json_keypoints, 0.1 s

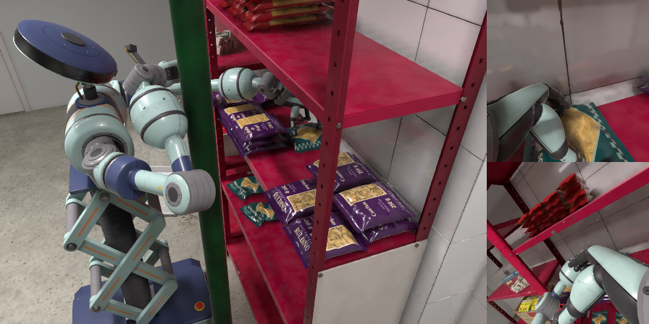R 299 -64 1337, 4 92 -40, 100 -2 5, 96, tips 15 -12 123, 21 106 124, 4 106 125, -13 107 122. L 742 -97 1046, 7 -46 -88, -100 -2 -7, 80, tips 15 1 124, 24 -94 125, 7 -94 125, -10 -40 66. Camera 163 -1188 1792, 24 77 -59, 95 -31 -3
{"right": {"points": [293.8, -173.9, 1384.7, 240.9, -62.9, 1333.5, 356.7, -65.3, 1339.9], "thumb": [15.0, -12.0, 123.1], "index": [21.1, 105.6, 124.2], "middle": [3.9, 106.3, 125.3], "ring": [-12.5, 106.7, 121.6]}, "left": {"points": [733.5, -41.5, 1152.5, 692.5, -97.8, 1042.7, 792.0, -96.2, 1050.1], "thumb": [15.3, 0.7, 124.3], "index": [24.2, -94.1, 125.3], "middle": [6.5, -94.1, 124.9], "ring": [-9.8, -40.2, 66.0]}}

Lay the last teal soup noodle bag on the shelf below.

{"right": {"points": [293.4, -173.5, 1384.9, 240.5, -62.5, 1333.7, 356.3, -64.8, 1340.1]}, "left": {"points": [734.7, -42.0, 1133.6, 693.7, -98.1, 1023.8, 793.1, -96.5, 1031.0], "thumb": [15.1, 0.6, 124.4], "index": [24.2, -94.2, 125.3], "middle": [6.5, -94.3, 124.9], "ring": [-9.8, -40.1, 66.3]}}
